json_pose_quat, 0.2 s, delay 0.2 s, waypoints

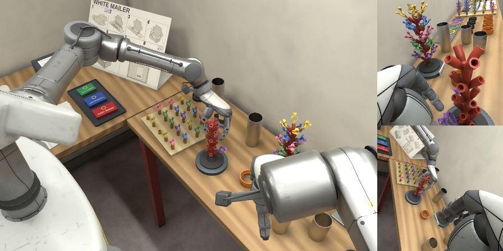R 388 -197 389, 0 0 -100, 71 70 0, 104, tips 9 -10 133, 25 112 135, 7 113 135, -11 113 131. L 634 186 95, -34 -18 -92, -58 82 5, 15, tips 15 -29 134, 16 -73 136, 7 -47 76, -11 -43 70. Base. Camera 69 -405 960, 43 56 -71, 77 -64 -3
{"right": {"position": [0.388, -0.197, 0.389], "rotation": [0.001, 0.387, 0.922, -0.001], "gripper": 0.104, "thumb": [0.009, -0.010, 0.133], "index": [0.025, 0.112, 0.135], "middle": [0.007, 0.113, 0.135], "ring": [-0.011, 0.113, 0.131]}, "left": {"position": [0.634, 0.186, 0.095], "rotation": [0.194, 0.302, -0.933, 0.035], "gripper": 0.015, "thumb": [0.015, -0.029, 0.134], "index": [0.016, -0.073, 0.136], "middle": [0.007, -0.047, 0.076], "ring": [-0.011, -0.043, 0.070]}, "base": [0.000, 0.000, 0.000]}

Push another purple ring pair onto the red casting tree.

{"right": {"rotation": [0.001, 0.390, 0.921, 0.001]}, "left": {"position": [0.646, 0.225, 0.117], "rotation": [0.095, 0.202, -0.974, 0.031], "index": [0.017, -0.072, 0.136], "middle": [0.007, -0.047, 0.079], "ring": [-0.011, -0.043, 0.072]}}
